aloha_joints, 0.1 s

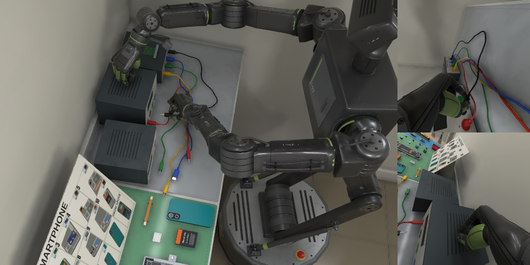R joints 69 31 -56 55 84 -62 -34, 655 -206 165, 4 4 -100, 68 73 6, 0, tips 15 37 124, 16 56 126, 7 44 74, -10 40 66, -21 39 60. L joints 86 2 -124 80 25 -14 27, 506 -145 56, 58 -12 -81, 16 99 -3, 0, tips 15 -37 124, 16 -59 125, 7 -45 63, -10 -42 56, -22 -41 51. Torso joints 460. Base. Camera 562 750 1345, -10 -53 -84, -100 5 8
[1.498, 0.034, -2.165, 1.394, 0.442, -0.244, 0.476, 0.00, 0.015, -0.037, 0.124, 0.016, -0.059, 0.125, 0.007, -0.045, 0.063, -0.010, -0.042, 0.056, -0.022, -0.041, 0.051, 1.199, 0.544, -0.983, 0.968, 1.462, -1.089, -0.598, 0.00, 0.015, 0.037, 0.124, 0.016, 0.056, 0.126, 0.007, 0.044, 0.074, -0.010, 0.040, 0.066, -0.021, 0.039, 0.060, 0.460, 0.000, 0.000, 0.000]

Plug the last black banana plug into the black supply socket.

[1.489, -0.018, -2.225, 1.256, 0.470, -0.096, 0.457, 0.00, 0.017, -0.053, 0.118, 0.018, -0.044, 0.120, 0.007, -0.045, 0.063, -0.010, -0.043, 0.056, -0.021, -0.041, 0.051, 1.172, 0.532, -0.986, 0.944, 1.464, -1.063, -0.624, 0.00, 0.015, 0.040, 0.124, 0.016, 0.056, 0.126, 0.007, 0.044, 0.074, -0.010, 0.040, 0.066, -0.021, 0.039, 0.059, 0.459, 0.000, 0.000, 0.000]
